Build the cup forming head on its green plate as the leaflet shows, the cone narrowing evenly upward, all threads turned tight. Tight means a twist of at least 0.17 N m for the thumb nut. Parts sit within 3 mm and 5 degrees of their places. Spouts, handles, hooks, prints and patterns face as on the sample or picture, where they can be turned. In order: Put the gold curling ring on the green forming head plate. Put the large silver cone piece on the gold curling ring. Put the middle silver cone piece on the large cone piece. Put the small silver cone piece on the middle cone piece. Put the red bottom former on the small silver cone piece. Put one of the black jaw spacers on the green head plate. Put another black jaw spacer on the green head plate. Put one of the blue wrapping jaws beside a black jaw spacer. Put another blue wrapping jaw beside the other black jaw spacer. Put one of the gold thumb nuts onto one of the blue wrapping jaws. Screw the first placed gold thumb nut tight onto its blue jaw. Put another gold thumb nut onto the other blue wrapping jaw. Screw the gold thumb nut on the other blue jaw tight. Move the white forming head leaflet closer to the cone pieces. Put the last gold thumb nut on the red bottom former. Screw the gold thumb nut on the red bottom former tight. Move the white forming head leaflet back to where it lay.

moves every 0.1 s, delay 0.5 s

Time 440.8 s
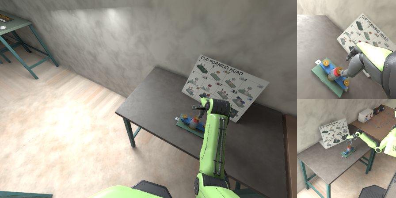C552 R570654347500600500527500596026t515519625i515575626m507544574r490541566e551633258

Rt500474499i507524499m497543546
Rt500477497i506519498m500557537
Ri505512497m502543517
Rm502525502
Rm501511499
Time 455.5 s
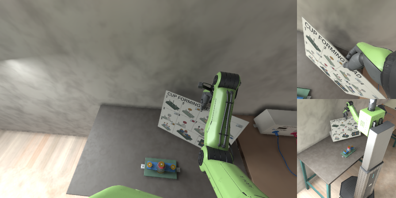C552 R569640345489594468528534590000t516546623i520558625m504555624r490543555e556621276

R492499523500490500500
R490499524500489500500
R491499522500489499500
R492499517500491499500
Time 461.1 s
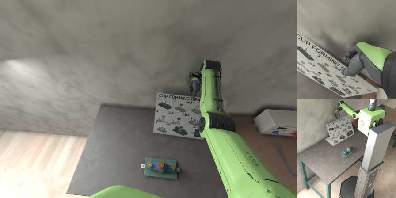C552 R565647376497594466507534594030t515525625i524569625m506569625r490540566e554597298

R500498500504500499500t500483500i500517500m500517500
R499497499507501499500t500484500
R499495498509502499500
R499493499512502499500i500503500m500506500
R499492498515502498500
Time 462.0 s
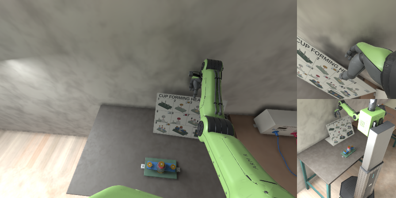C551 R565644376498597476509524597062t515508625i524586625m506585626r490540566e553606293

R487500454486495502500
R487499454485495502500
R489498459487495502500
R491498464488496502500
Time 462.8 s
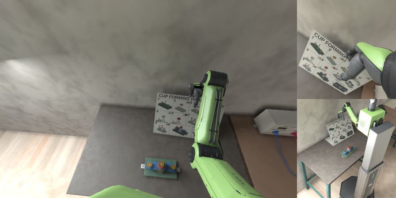C552 R559640353498597477505523597065t515507625i524586625m506587625r490540566e547622277

hold
hold
hold
hold
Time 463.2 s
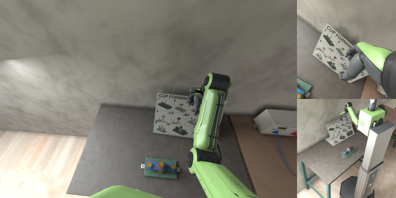C552 R557639343498594467501533595065t515507625i524586625m506587625r490540566e546623276

hold
hold
hold
hold
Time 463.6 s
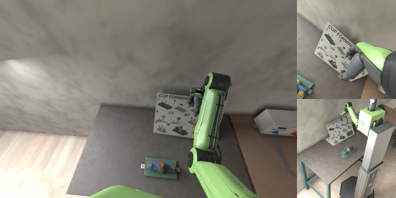C552 R556639342497594466501534594065t515507625i524586625m506587625r490540566e546623276

hold
hold
hold
hold
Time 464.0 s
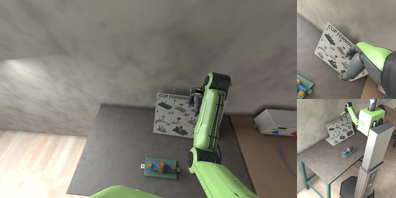C552 R556639342497594466501534594065t515507625i524586625m506587625r490540566e546623276

hold
hold
hold
hold
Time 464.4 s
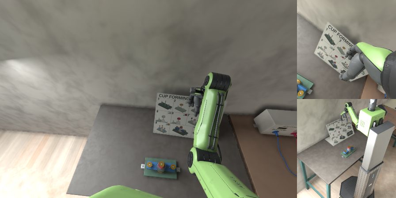C552 R556639342497594466501534594065t515507625i524586625m506587625r490540566e546623276

done
